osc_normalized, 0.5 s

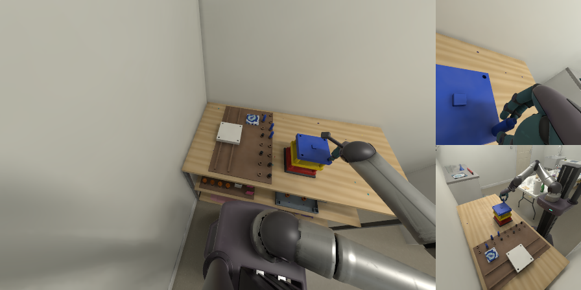R 439 -287 210, 7 -7 -99, 77 -63 10, 17, tips 15 31 124, 24 63 125, 6 63 125, -10 43 56, -22 42 51. Base. Camera 10 166 799, 54 12 -83, 21 -98 0

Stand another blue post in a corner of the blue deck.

[-0.002, 0.000, 0.018, 0.000, 0.000, 0.000, 0.38, 0.000, -0.018, 0.000, 0.000, 0.010, 0.000, 0.000, 0.011, 0.000, 0.001, -0.019, 0.044, 0.002, -0.011, 0.029, 0.000, 0.000, 0.000]
